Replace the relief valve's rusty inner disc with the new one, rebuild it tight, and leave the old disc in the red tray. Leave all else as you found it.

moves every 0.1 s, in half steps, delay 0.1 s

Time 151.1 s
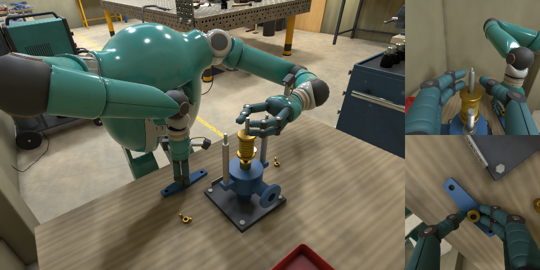C534 R481625386500600500500500400029t500476646i512522647m488523647e433532340 L524572371418500443443500582024t500521646i512480647m488480647e584591476

Rt500499500 Lt500496500i500505500m500505500
L502502500t500495500
L504502499t500495500i500505500m500506500
Lt500495500i500506500m500506500
Lt500495500i500505500m500506500
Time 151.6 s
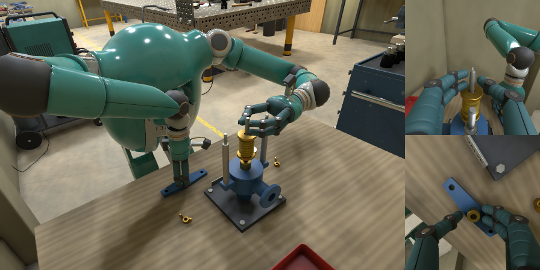C534 R481625386500600500500500400034t500474646i512525647m488525647e433532340 L524572371418500443443500582014t500516646i512485647m488485647e584591476

Lt500495500i500506500m500506500
Lt500499500i500506500m500503500
Lt500497499i500502499m500503499
Lt500493497i500504497m500505497
Lt500488495i500506496m500508496
Li500508496m500509496
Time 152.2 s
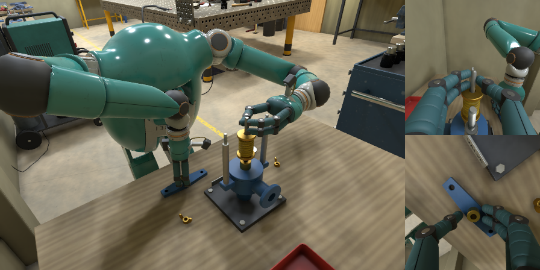C534 R481625386500600500500500400034t500474646i512525647m488525647e433532340 L524572371418500443443500582006t500513646i512490647m488490647e584591476

Lt500489495i500508497
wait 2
L500490498
L500476498
L500458498
L500450500
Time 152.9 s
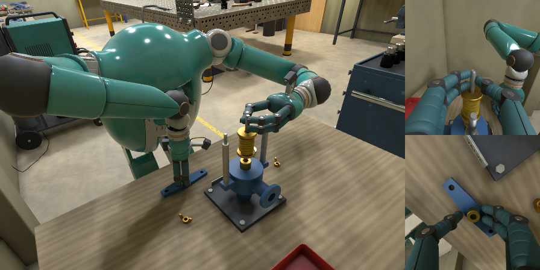C534 R481625386500600500500500400034t500474646i512525647m488525647e433532340 L524569371418500443443500582005t500512645i512490646m488490647e585590475

L500448500
R500496500 L502452498
R500474500 L516466487
R502448502 L535482477
R513420502 L557488475e501490482
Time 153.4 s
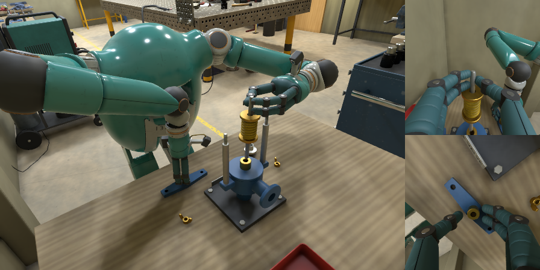C534 R481621386500600500500500400034t500474646i512525647m488525647e432530340 L527558369418500443443500582005t500512645i512490646m488490647e587584472

R529404505i500499500m500499500e492442522 L572488485
R554408508 L579492510
R576418515 L580498536
R586426515 L578502549
R589428506 L573498554
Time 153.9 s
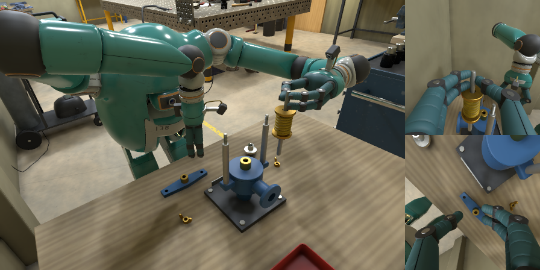C534 R497596389500600500500500400033t500474646i512524647m488525647e437517348 L548557372418500443443500582005t500512645i512490646m488490647e588582476

R588442482 L567500553
R587460456e544500520 L561500546e505486536
R579482431e537510512 L549500534
R567500421 L533500524
R547516433 L514500512
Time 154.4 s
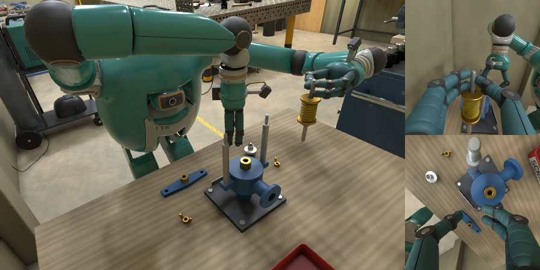C534 R517586378499600501500501400033t500474646i512524647m488524647e447517352 L563557383418500443443500582005t500512645i512490646m488490647e588580484

R529520456 L505498503
R513514481
hold
hold
hold
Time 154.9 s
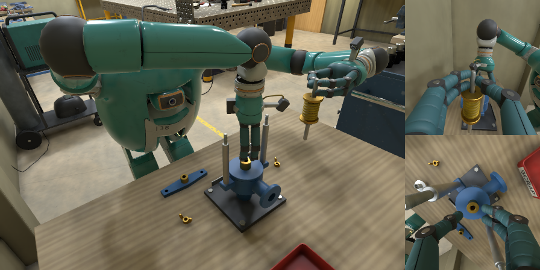C534 R523590370500600500500500400033t500474646i512524647m488524647e451522351 L564557384418500443443500582005t500512645i512490646m488490647e589580485

R498520500
R498540500498500498500t500505500i500496500m500495500
R498548502i500495500m500494500
R500540502t500506500i500495500m500494500
R500524502t500506500i500495500m500494500
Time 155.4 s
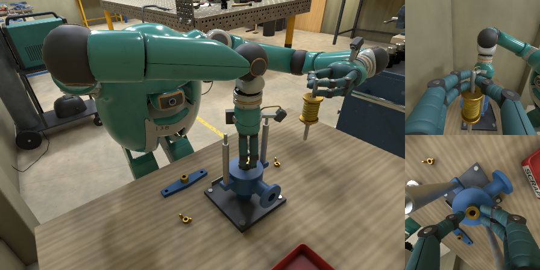C534 R523597370500600499500499400025t500478646i512521647m488520647e451525350 L564557384418500443443500582005t500512645i512490646m488490647e589580485

Rt500503500i500495500m500494500
Ri500499500m500499500
Rt500509497i500494498m500494498
Rt500516493i500489495m500489495
Rt500521491i500485494m500485494
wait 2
R500472498
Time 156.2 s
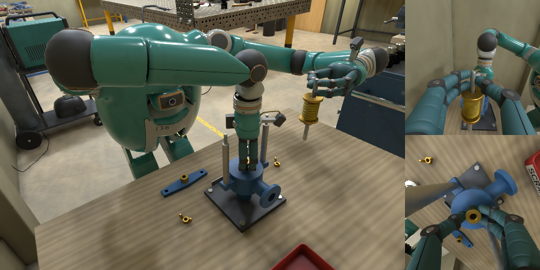C534 R523599371500600499500499400018t500482645i512518646m488516646e452527350 L564557384418500443443500582005t500512645i512490646m488490647e589580485

R498446502
R489434520e486458513
R473438543
R458458571
R448484591502500500500
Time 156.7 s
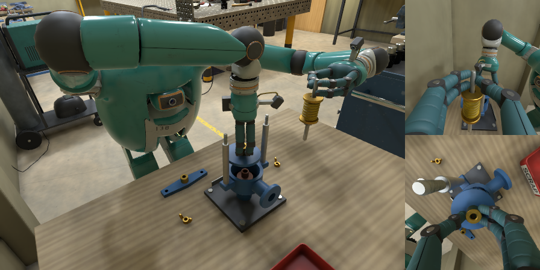C534 R520588375500600499500499400018t500482645i512518646m488516647e449519352 L564557384418500443443500582005t500512645i512490646m488490647e589580485

R445506600
R453524596e509482517
R472556580500500502500e534502518
R492586558e552526515
R507602539502500502500e559544514
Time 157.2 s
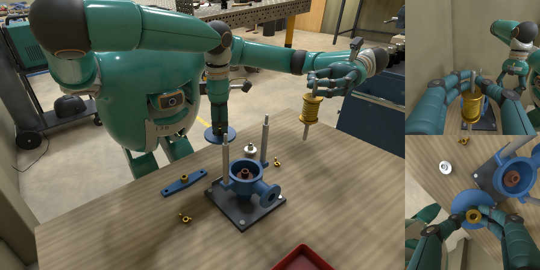C534 R508593399501600499500499400018t500482645i512518646m488516647e450515355 L564557384418500443443500582005t500512645i512490646m488490647e589580485

R516602530e555546512
R512586520
R506566513
R503550506
R500544502t500514494i500488496m500489496
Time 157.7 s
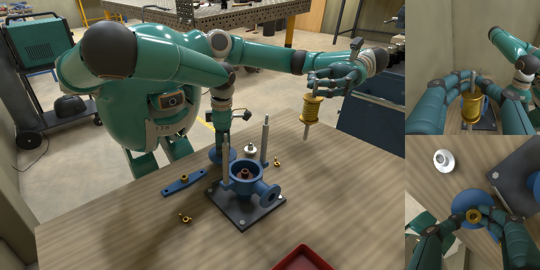C534 R511619406500600500500500400018t500482645i512518646m488516647e464528358 L564557384418500443443500582005t500512645i512490646m488490647e589580485

R500526500t500505498i500496499m500496499
Rt500499500i500501500m500501500
R500498500t500498500i500502500m500502500
Rt500498500i500503500m500503500
Rt500497500i500504500m500504500
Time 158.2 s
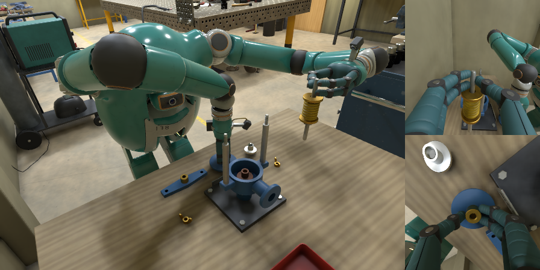C534 R511624406500600500500500400023t500479646i512520647m488518647e465531358 L564557384418500443443500582005t500512645i512490646m488490647e589580485

Rt500493500i500508500m500509500
Ri500505500
Ri500503500
R498494500
R500470500
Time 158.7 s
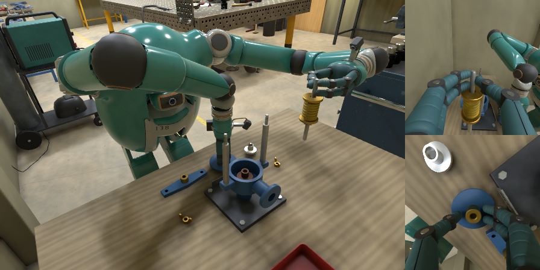C534 R511624406500600500500500400038t500472646i512527647m488527647e465530358 L564557384418500443443500582005t500512645i512490646m488490647e589580485

R499444496
R497418486e467450498
R495402474t500506500i500495500m500494500
R494396458
R495404440t500506500i500495500m500494500
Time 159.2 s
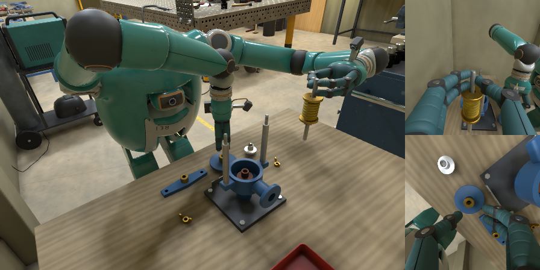C534 R510602401500600500500500400030t500476646i512523647m488524647e455519355 L564557384418500443443500582005t500512645i512490646m488490647e589580485

R505418426t500505500i500495500m500494500
R519434417t500504499i500497499m500496499
R538460410t500510497i500492498m500492498e486504490
R552490407t500501500i500498500m500499500e507516495
R552518419t500498501
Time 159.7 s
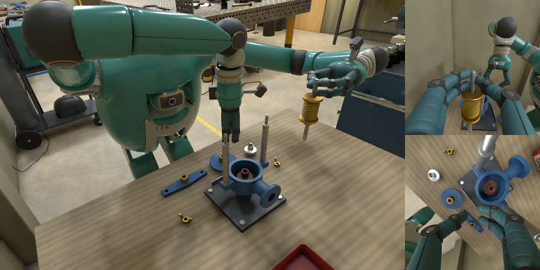C534 R515587381500600501500501400014t500485644i512517646m488516646e446517352 L564557384418500443443500582005t500512645i512490646m488490647e589580485

R542534439
R523546467
R506546491
R500528500
hold
